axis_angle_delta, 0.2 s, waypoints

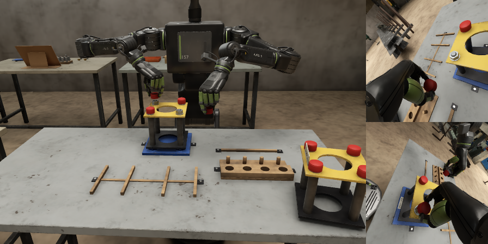R 381 -157 1009, 1 0 -100, 31 95 0, 17, tips 15 23 124, 16 65 126, 6 45 63, -10 42 56, -22 42 51. L 523 64 994, 0 0 -100, -79 62 0, 17, tips 15 -24 124, 15 -66 125, 7 -45 63, -10 -42 56, -22 -42 51. Base. Camera 1504 53 1359, -92 -8 -39, -7 100 -3

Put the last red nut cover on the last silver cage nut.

right position: 0.0 -0.1 -0.1; rotation: 0.90 -0.39 0.17 0.1; gripper: 0.2; thumb: 0.2 1.7 -0.4; index: 0.2 -1.7 -0.6; middle: 0.0 0.0 0.0; ring: 0.0 0.0 0.0; little: 0.1 -0.1 0.0
left position: -1.3 -5.2 1.1; rotation: -0.88 0.18 -0.43 0.1; gripper: 0.1; thumb: 0.1 -1.7 -0.4; index: 0.3 1.5 -0.4; middle: 0.0 0.0 0.0; ring: 0.0 0.0 0.0; little: 0.0 0.0 0.0
base: 0.0 0.0 0.0
